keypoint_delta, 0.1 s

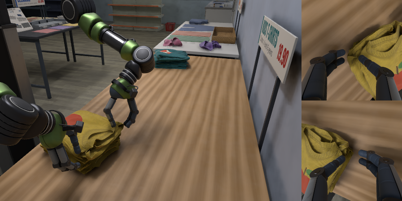R -210 421 486, 26 94 22, 1 23 -97, 32, tips 0 -24 145, 12 24 146, -12 24 146. L -103 419 660, -9 94 -33, -87 -23 -43, 32, tips 0 25 145, 12 -24 146, -12 -25 146. Base. Camera 504, 0 45 89, 100 0 0

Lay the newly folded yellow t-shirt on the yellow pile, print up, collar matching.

R502500497500499505500501496t500499500i500501500m500500500 L503500498504501503496499499t500500500i500500500m500500500
